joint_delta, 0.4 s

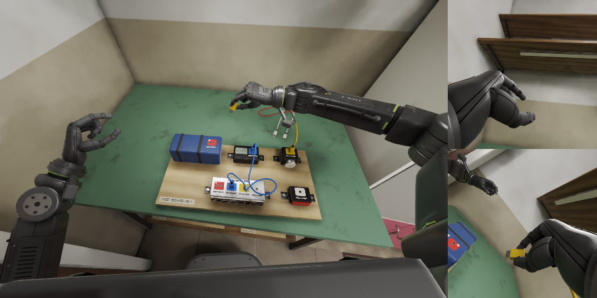R joints 82 50 -96 92 2 33 67, 559 -63 183, 28 68 -67, 3 69 72, 3, tips 10 29 105, 15 51 106, 5 38 53, -8 36 47, -18 35 43. L joints -23 28 23 135 107 -17 -22, 431 255 239, 68 -71 -16, -53 -34 -78, 15, tips 13 -20 105, 13 -59 105, 6 -37 62, -8 -34 55, -18 -33 50. Torso joints 670. Base. Head -3 53. Camera 127 -4 531, 60 -3 -80, -5 -100 0

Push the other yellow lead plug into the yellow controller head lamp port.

R523535495547413615417497t504522491i502478491m500500500r500500500l500499501 L500500500500500501500499i500500500m500501500r500500500l500500500 B500500500 E501500
